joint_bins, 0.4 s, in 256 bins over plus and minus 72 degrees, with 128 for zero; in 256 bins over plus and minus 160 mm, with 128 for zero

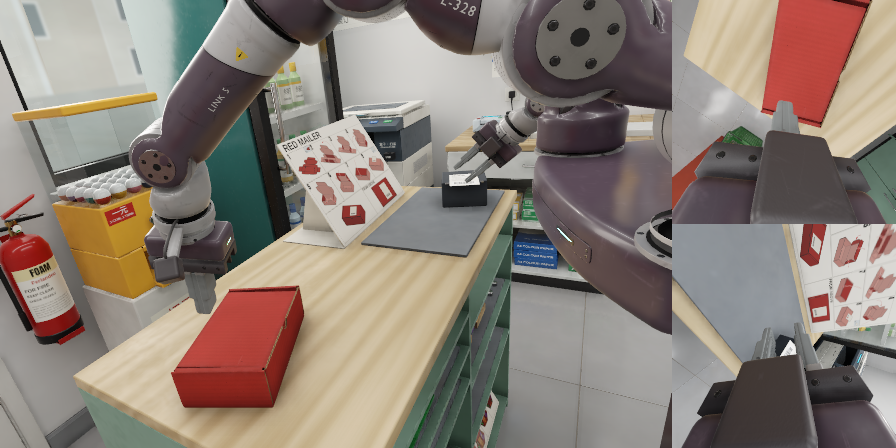R joints 87 10 43 134 -59 -51 -94, 222 -431 149, 68 -29 -67, 59 -32 74, 30. L joints -2 61 -13 80 16 42 -93, 616 123 150, 18 -19 -97, -98 -10 -16, 0. Torso joints 785. Base. Camera 304 557 432, 23 -90 -37, -97 -19 -14

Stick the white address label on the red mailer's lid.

150 138 117 116 108 137 140 81 128 128 128 128 128 128 128 0 128 128 128 128
